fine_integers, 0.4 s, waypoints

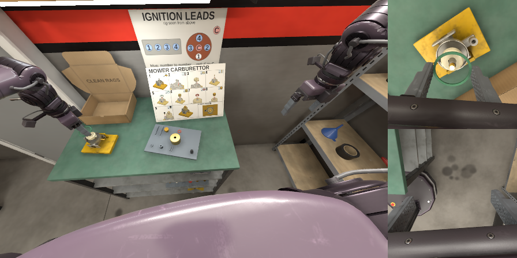R 390 -474 267, 0 0 -100, 0 -100 0, 110. L 547 420 144, 0 0 -100, 76 64 0, 54. Base. Camera 126 -14 631, 56 -11 -82, -18 -98 0
38974,-47353,26722,-31401,5,38,11000,54731,42013,14406,13242,28460,9,5446,0,0,0

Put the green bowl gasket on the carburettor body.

38981,-47344,26720,-31404,6,22,11000,54707,41938,11689,13243,28457,11,4463,3,7,0
